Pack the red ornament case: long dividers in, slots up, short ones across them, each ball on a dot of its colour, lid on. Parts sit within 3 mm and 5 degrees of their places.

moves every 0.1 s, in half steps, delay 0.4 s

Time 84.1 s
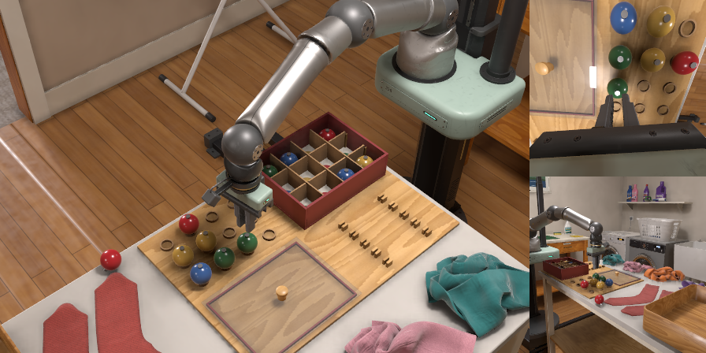C546 R486797505500600500422500563013e538720576

R502520501
hold
hold
hold
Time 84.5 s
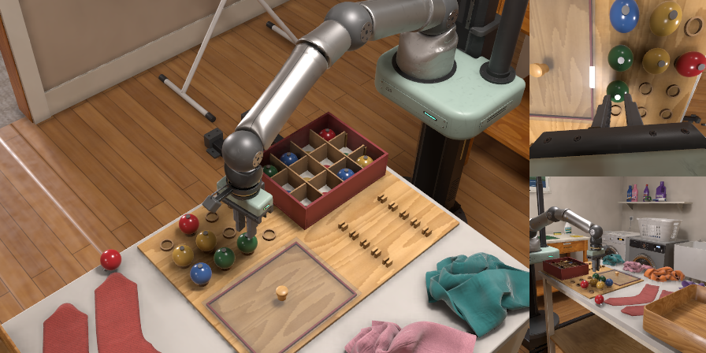C546 R486803505500600500422500563020e538722575

R500500500500500500480
hold
hold
hold
R500498500
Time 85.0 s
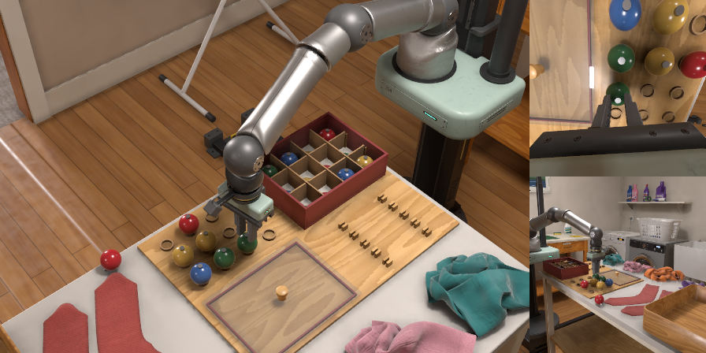C546 R486804505500600500422500563020e538722575

R499486502
R503470505
R510446509
R515428518
R528430536e516420541
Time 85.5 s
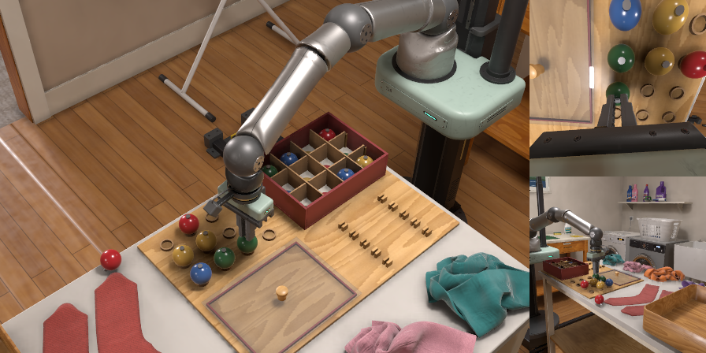C546 R486804505500600500422500563008e538722576

R543444556
R557466569
R564488575
R563498577
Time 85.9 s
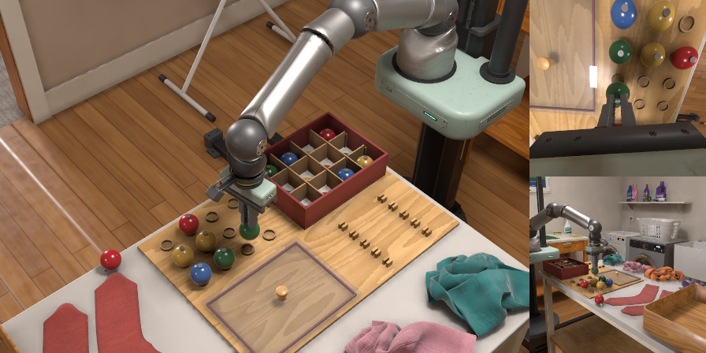C546 R489791508500600500422500563008e541709581

R563500577
R563500579
R563500579
R563500577
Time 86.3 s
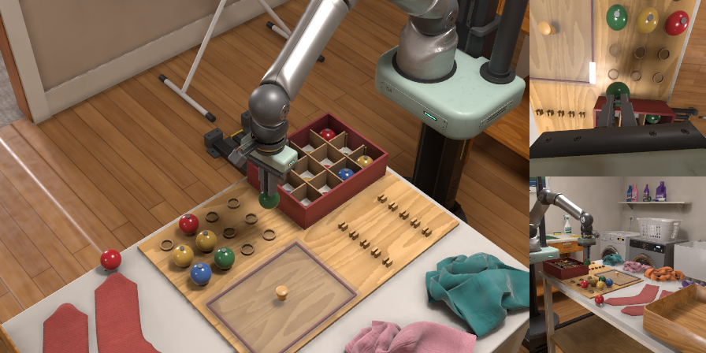C546 R503785526500600500422500563008e549689594

R563500577
R563500577
R563498577
R563498577
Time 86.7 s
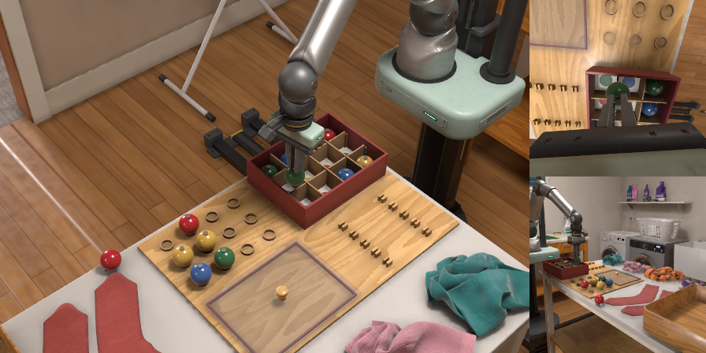C546 R517785543500600500422500563008e559676606

R561500577
R558504574
R552510565
R534516543
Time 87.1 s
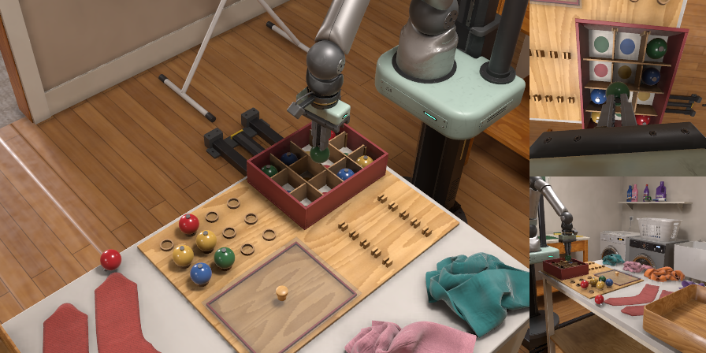C546 R529785558500600500422500563008e570667617

R517520520
R504516506
hold
hold
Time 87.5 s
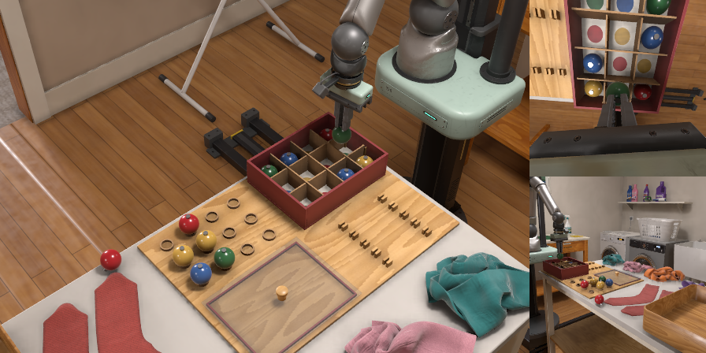C546 R541787574500600500422500563008e579663625

hold
R500512500
R500528500
R501548498
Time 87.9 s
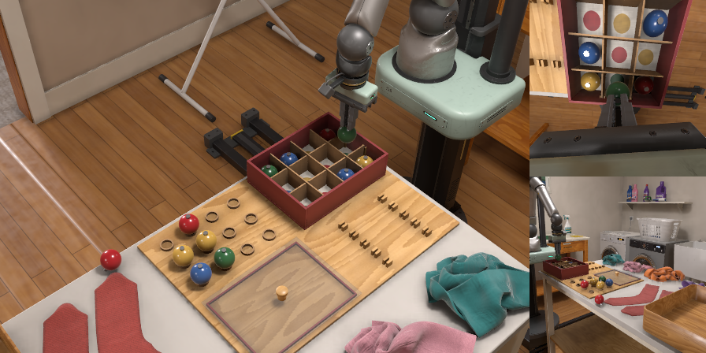C546 R543789575500600500422500563008e578664625

R501560498
R500550500
R500534500
R502516501
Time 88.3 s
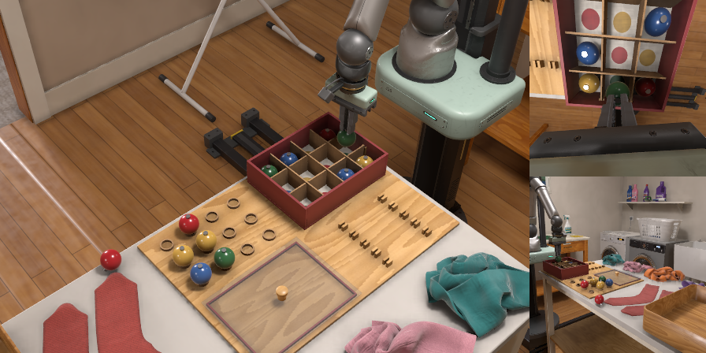C546 R543797575500600500422500562008e574665621

hold
hold
hold
R500500500500500500510
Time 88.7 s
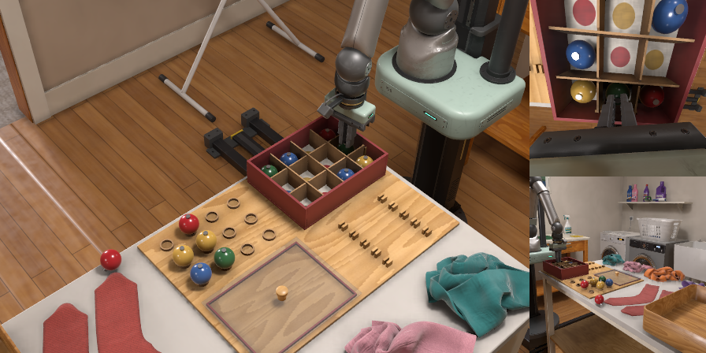C546 R543804575500600500422500563008e569668616

R500500500500500500505
hold
hold
R500498500
R500484500
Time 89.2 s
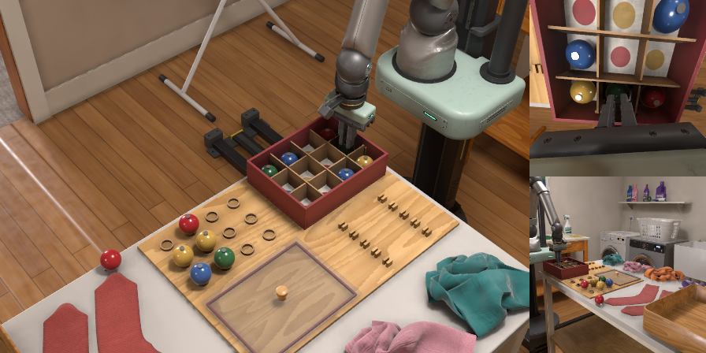C546 R543804575500600500422500563019e569668616

R495468496
R474460483497502501500
R450462467
R427476453497504501500
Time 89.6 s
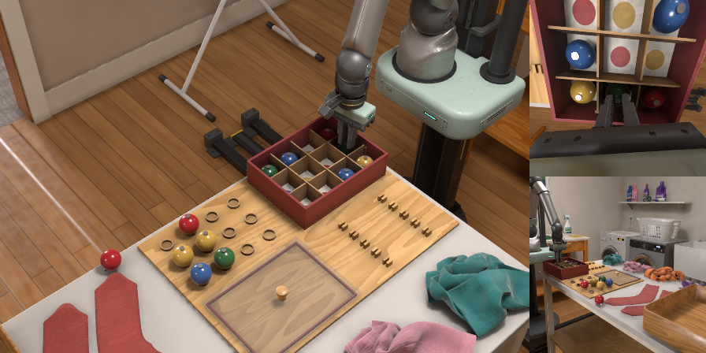C546 R543803575500600500422500563013e570668617

R413494444497506503500
R408504441497506503500
R408504441497504503500
R407502443496504505500
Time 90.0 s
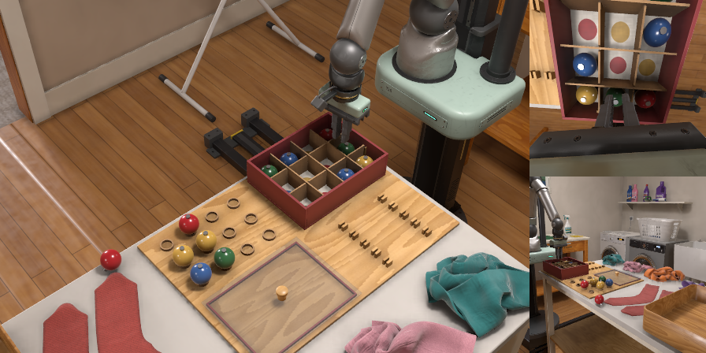C546 R535795570499600499423500563013e568668617

R409502443496506505500
R410502441497506503500
R408502441496504505500
R407502443494504504500
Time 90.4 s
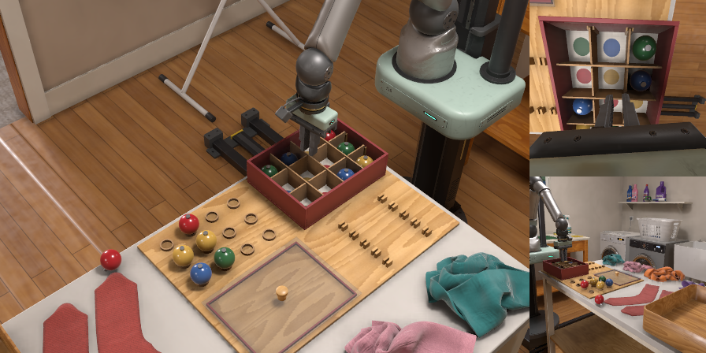C546 R515795557497600497425500567013e557676609

R410502441494506504500
R410504441496506505500
R410502439496504505500
R408502441497504503500
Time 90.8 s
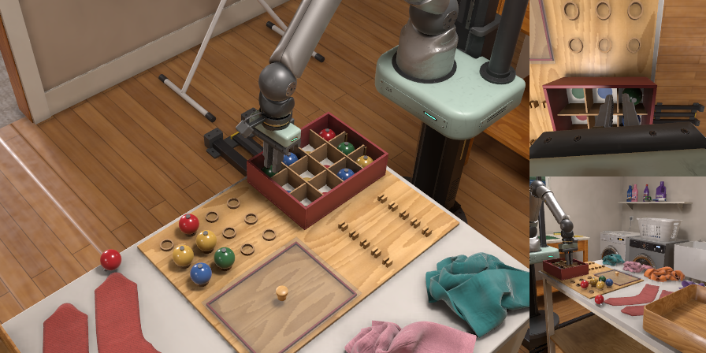C546 R494795544494600495428500569013e546686601

R409502443497506503500
R415502445496506505500
R422502449496504505500
R440502459497502503500
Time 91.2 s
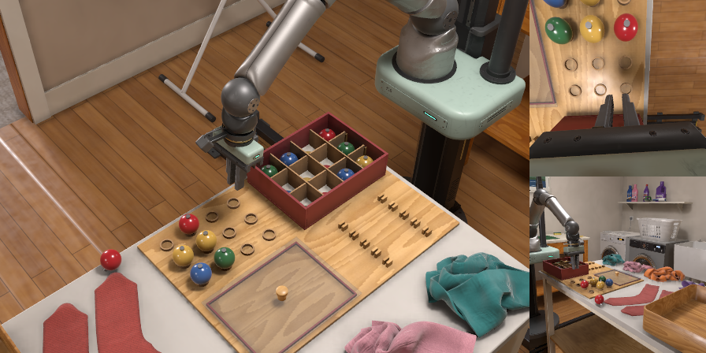C546 R471796529492599492431500572013e535702593

R461502472497502503500
R480498485
hold
hold
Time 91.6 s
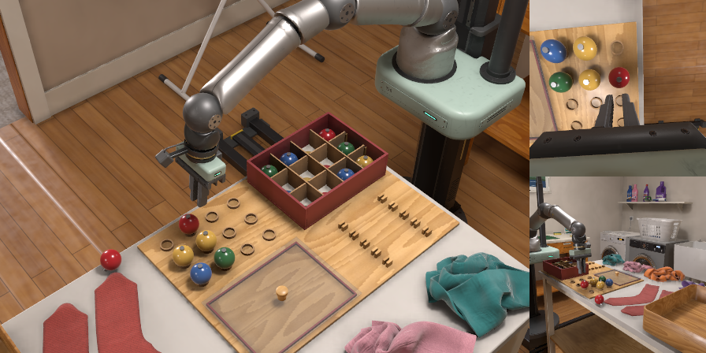C546 R456796519490599491433500575013e527726585

hold
R500514500500500500506
R500530500
R500536500
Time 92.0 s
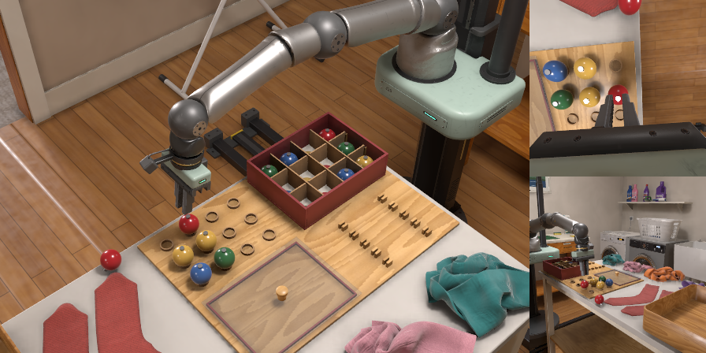C546 R452796517488599490434500575013e526732583

R502530501
R502518501
hold
hold
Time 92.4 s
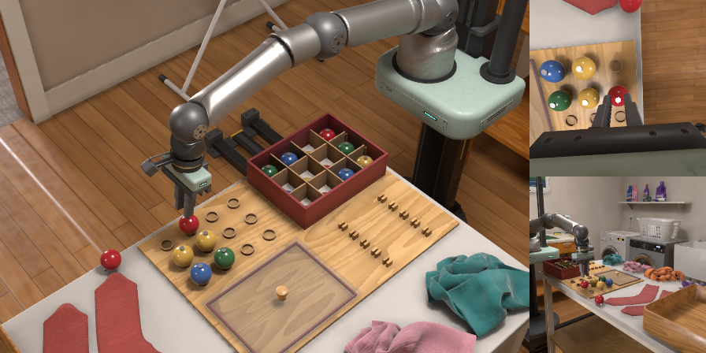C546 R452801517488599490434500575019e526733583

hold
R500500500500500500480
hold
hold
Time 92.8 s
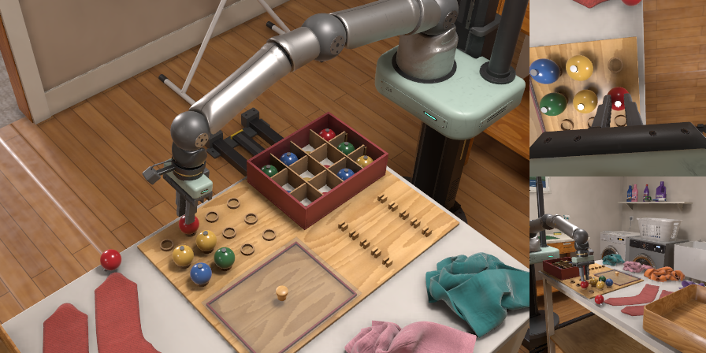C546 R453804517488599490434500575019e526733583

hold
R500498500
R502486501
R503470503
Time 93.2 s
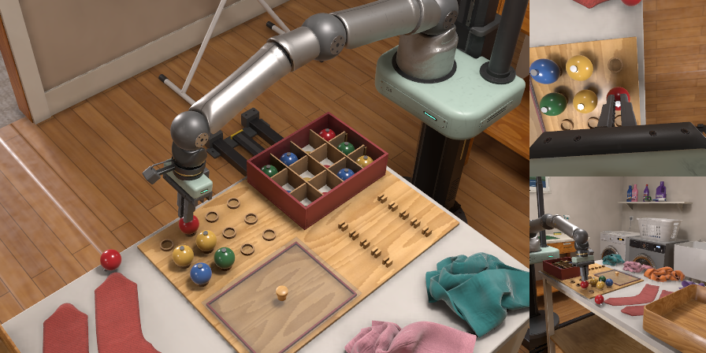C546 R453804517488599490434500575008e526733583

R511446506
R519430513
R541428524
R562444537
R578468546e545382550
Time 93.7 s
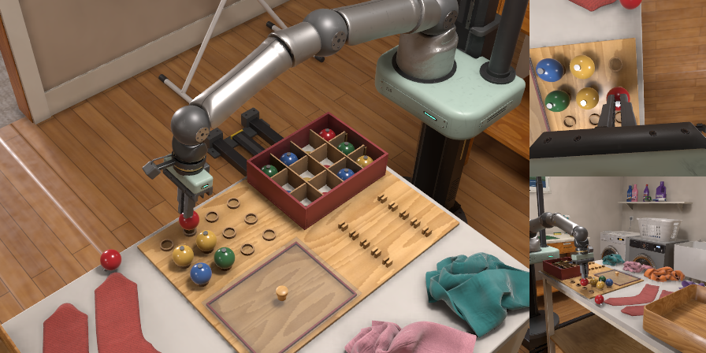C546 R454797517488599490434500575008e527728584

R583488550
R586498553
R588500554
R588502554
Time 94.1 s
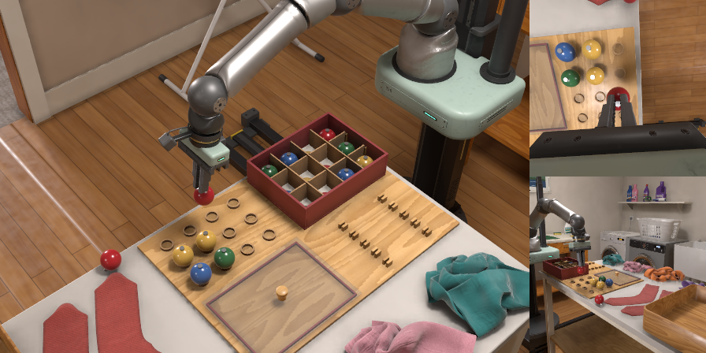C546 R466785525488599489434500575008e535703592

R586500553
R586500551
R586500551
R586500551
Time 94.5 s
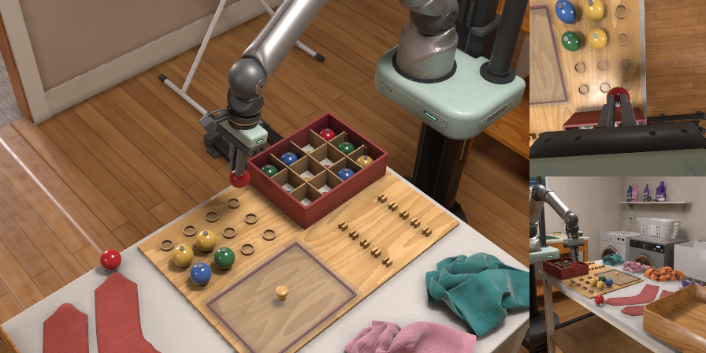C546 R488785538488599489434500575008e547685602

R586500551
R586500551
R584500553
R579504549
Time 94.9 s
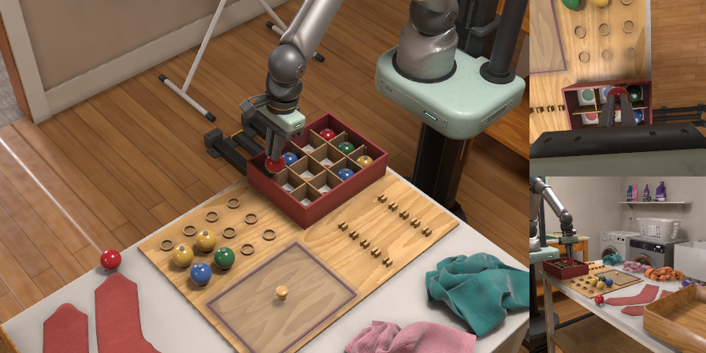C546 R504785548488599489434500575008e559674610

R571508542
R546516527
R522522516
R507516504
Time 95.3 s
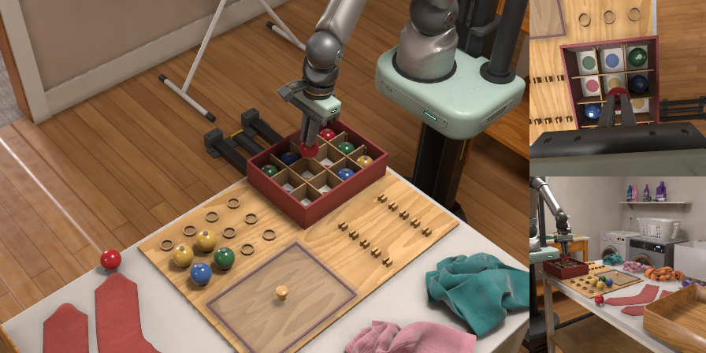C546 R523785559488599489434500575008e571667618

hold
R500500500
hold
R500502500
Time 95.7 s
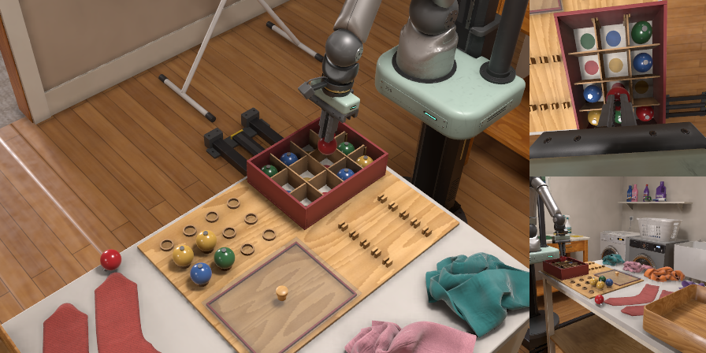C546 R530789563488599490434500575008e574666620

R500512500
R500526500
R500548500
R500562500
R498552499
R500532500
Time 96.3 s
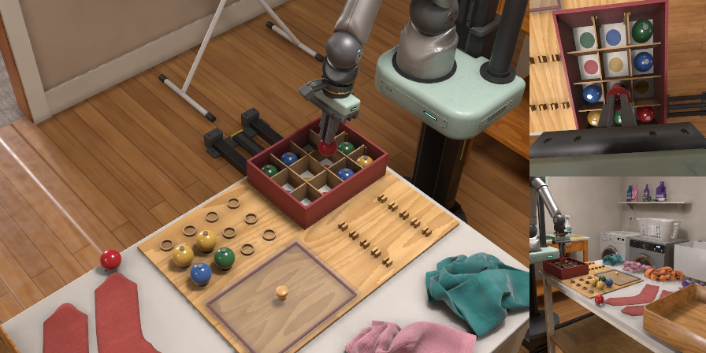C546 R530791563488599490434500575008e572666618

R502516501
hold
R500500500
hold
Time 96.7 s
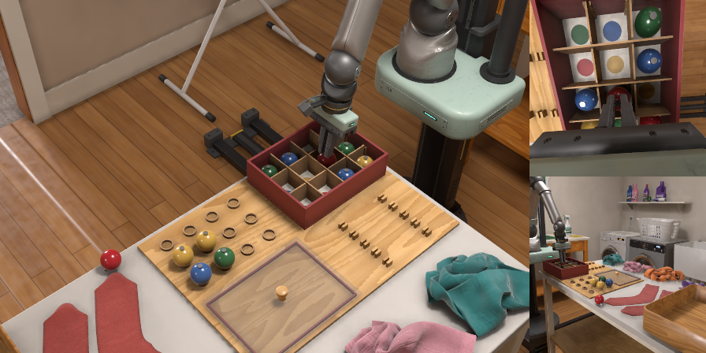C546 R529802563488599490434500575008e567670611

R500500500500500500510
R500500500500500500505
R500498500
R498486499
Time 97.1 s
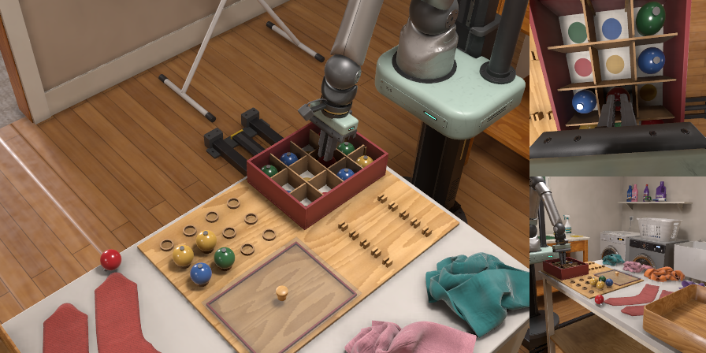C546 R530803563488599490434500575008e567671611

R495472496
R480460483
R461458464
R441474449500498500500
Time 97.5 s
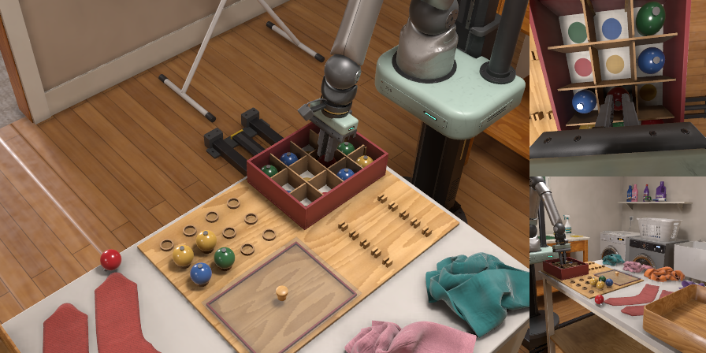C546 R529802563488599490434500575013e567670612

R429494439
R425504434499496502500
R423504433
R423504433
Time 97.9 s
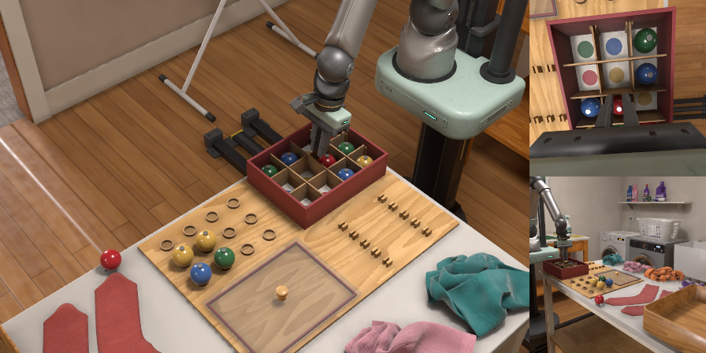C546 R521794556488599490433500575013e566671612

R421504432498498499500
R423502433497496501500
R423502433
R424502431499498502500
